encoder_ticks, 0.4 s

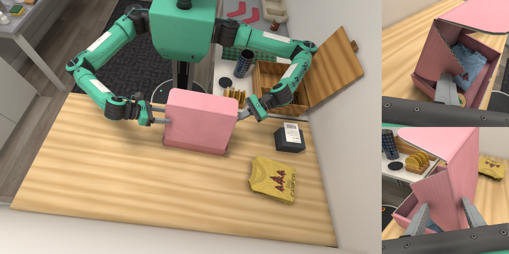R joints 78 32 -68 87 -48 67 -75, 611 6 207, -25 86 -44, 89 38 25, 60. L joints 101 79 -93 110 129 -51 -44, 579 320 204, 36 -74 -57, -90 -44 1, 0. Torso joints 513. Base. Camera 1003 113 888, -46 1 -89, -11 99 7
2939,2416,1279,3037,1499,2813,1191,60,3195,2942,985,3295,3514,1467,1551,0,513,0,0,2048

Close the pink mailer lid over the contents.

2925,2422,1289,3062,1486,2807,1143,56,3188,2951,984,3307,3510,1475,1550,3,513,0,0,2048
